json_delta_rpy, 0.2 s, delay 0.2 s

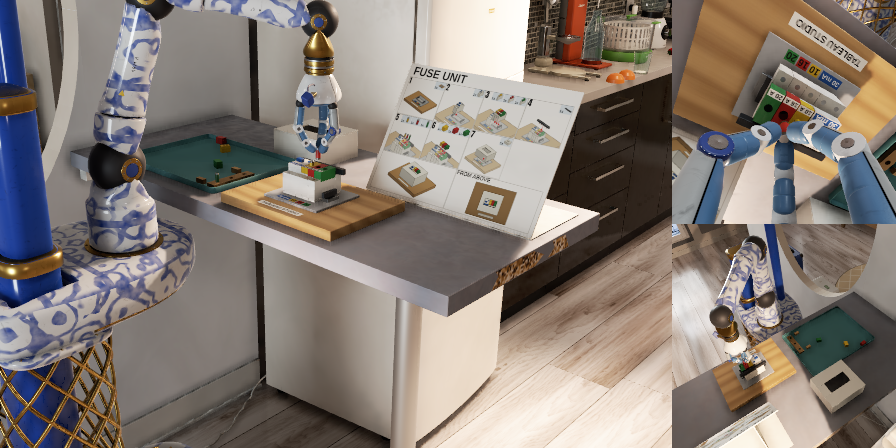R 368 -263 140, -1 1 -100, 0 100 1, 7, tips 0 -12 147, 10 6 147, -9 6 147. Base. Camera -803 -1394 614, 68 63 -37, 68 -73 1

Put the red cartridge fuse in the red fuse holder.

{"arm": {"grip": 0.00, "thumb": {"thumb_x": 0.0, "thumb_y": 0.9, "thumb_z": -0.9}}}
